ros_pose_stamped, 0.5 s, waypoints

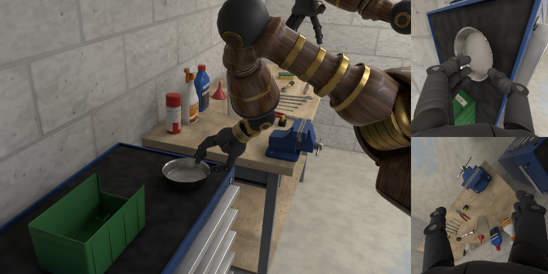R 666 26 388, 0 0 -100, 0 100 0, 126, tips 0 -75 145, 23 74 147, 0 74 147, -23 74 147. L 490 453 85, 48 43 -77, -57 -52 -64, 31, tips 0 25 145, 23 -24 147, 0 -24 147, -23 -23 147. Camera -405 862 639, 82 -37 -43, -40 -92 2
right_pose: {position: {x: 0.6662, y: 0.0256, z: 0.3882}, orientation: {x: 0.000, y: -1.000, z: 0.000, w: 0.001}}
right_gripper: {position: 0.1261}
right_thumb: {thumb_x: 0.0000, thumb_y: -0.0753, thumb_z: 0.1451}
right_index: {index_x: 0.0230, index_y: 0.0736, index_z: 0.1467}
right_middle: {middle_x: 0.0000, middle_y: 0.0736, middle_z: 0.1467}
right_ring: {ring_x: -0.0230, ring_y: 0.0736, ring_z: 0.1467}
left_pose: {position: {x: 0.4902, y: 0.4528, z: 0.0851}, orientation: {x: -0.859, y: 0.380, z: -0.138, w: 0.313}}
left_gripper: {position: 0.0306}
left_thumb: {thumb_x: 0.0000, thumb_y: 0.0247, thumb_z: 0.1450}
left_index: {index_x: 0.0230, index_y: -0.0243, index_z: 0.1465}
left_middle: {middle_x: 0.0000, middle_y: -0.0236, middle_z: 0.1467}
left_ring: {ring_x: -0.0230, ring_y: -0.0232, ring_z: 0.1467}

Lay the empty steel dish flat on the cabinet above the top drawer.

right_pose: {position: {x: 0.6668, y: 0.0237, z: 0.3889}, orientation: {x: -0.001, y: -1.000, z: 0.000, w: 0.000}}
left_pose: {position: {x: 0.4958, y: 0.4541, z: 0.1393}, orientation: {x: -0.859, y: 0.381, z: -0.138, w: 0.314}}
left_gripper: {position: 0.0314}
left_thumb: {thumb_x: 0.0000, thumb_y: 0.0249, thumb_z: 0.1444}
left_index: {index_x: 0.0230, index_y: -0.0240, index_z: 0.1467}
left_middle: {middle_x: 0.0000, middle_y: -0.0242, middle_z: 0.1469}
left_ring: {ring_x: -0.0230, ring_y: -0.0239, ring_z: 0.1464}
